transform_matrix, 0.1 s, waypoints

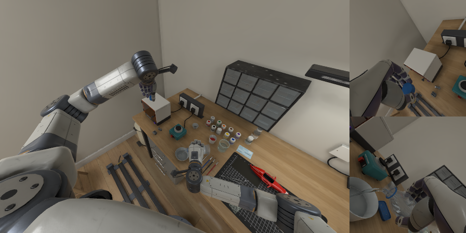R 503 30 85, 66 -13 -74, 73 35 59, 47, tips 17 12 125, 20 74 126, 3 74 126, -13 73 121, -27 66 109. L 551 299 366, 0 0 -100, -82 -58 0, 20, tips 14 -30 124, 20 -64 125, 3 -67 124, -12 -61 122, -27 -62 109. Base. Head 20 45. Camera 127 28 717, 66 24 -71, 34 -94 0
right matrix: -0.186 0.727 0.660 0.503 0.927 0.352 -0.127 0.030 -0.325 0.589 -0.740 0.085; gripper: 0.047; thumb: 0.017 0.012 0.125; index: 0.020 0.074 0.126; middle: 0.003 0.074 0.126; ring: -0.013 0.073 0.121; little: -0.027 0.066 0.109
left matrix: 0.577 -0.816 -0.002 0.551 -0.816 -0.577 -0.003 0.299 0.001 0.003 -1.000 0.366; gripper: 0.020; thumb: 0.014 -0.030 0.124; index: 0.020 -0.064 0.125; middle: 0.003 -0.067 0.124; ring: -0.012 -0.061 0.122; little: -0.027 -0.062 0.109
base: 0.000 0.000 0.000
head: 0.349 0.788

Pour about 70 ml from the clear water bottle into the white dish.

right matrix: -0.184 0.725 0.664 0.503 0.922 0.361 -0.138 0.030 -0.340 0.587 -0.735 0.086; gripper: 0.033; thumb: 0.019 0.052 0.113; index: 0.020 0.050 0.119; middle: 0.004 0.061 0.122; ring: -0.013 0.069 0.121
left matrix: 0.569 -0.822 0.001 0.551 -0.822 -0.569 0.001 0.300 -0.001 -0.001 -1.000 0.366; gripper: 0.006; thumb: 0.018 -0.060 0.112; index: 0.020 -0.045 0.118; middle: 0.005 -0.054 0.120
